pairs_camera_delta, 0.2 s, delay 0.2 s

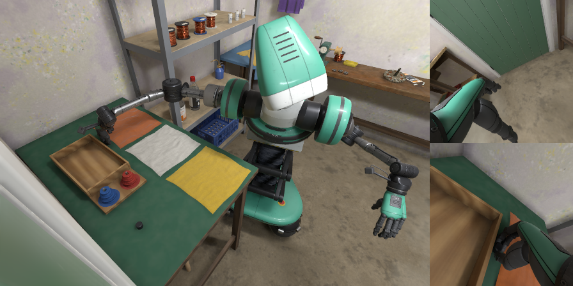R -516 -9 1035, 1 73 69, -73 -47 51, 8, tips 15 35 124, 25 64 126, 6 53 123, -10 42 56, -22 42 51. L 631 303 844, 1 73 68, 39 -63 67, 96, tips 15 12 123, 21 -106 124, 4 -106 125, -13 -107 122, -28 -104 102. Base. Camera 1488, -1 -73 -68

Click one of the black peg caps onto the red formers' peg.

R: position x=+0 y=-8 z=-8 grip=-8 thumb thumb_x=+4 thumb_y=+22 thumb_z=-8 index index_x=-4 index_y=-19 index_z=-7 middle middle_x=+0 middle_y=-4 middle_z=-1 ring ring_x=+0 ring_y=+2 ring_z=-1 little little_x=+0 little_y=+0 little_z=+0 | L: position x=+0 y=+0 z=+0 | base forward=+0 left=+0 turn_left=+0.0
